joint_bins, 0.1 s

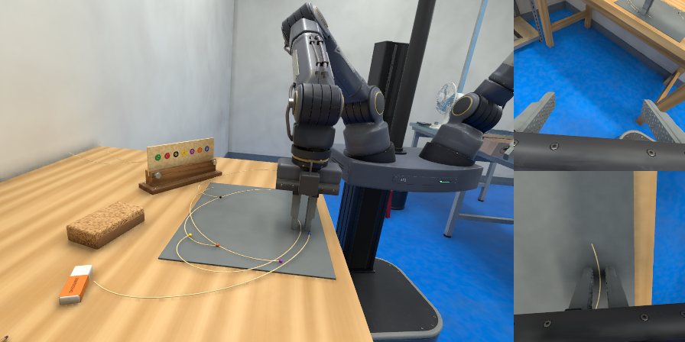R joints 49 42 29 78 -43 62 5, 477 -479 815, -2 0 -100, 20 98 0, 15. L joints -1 17 -5 128 66 35 57, 407 77 937, 32 -73 -60, -88 -46 10, 110. Torso joints 462. Camera 963 -636 1077, -94 12 -31, 11 99 7

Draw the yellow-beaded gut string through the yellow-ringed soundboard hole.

128 128 128 128 128 128 128 0 128 128 128 128 128 128 128 255 128
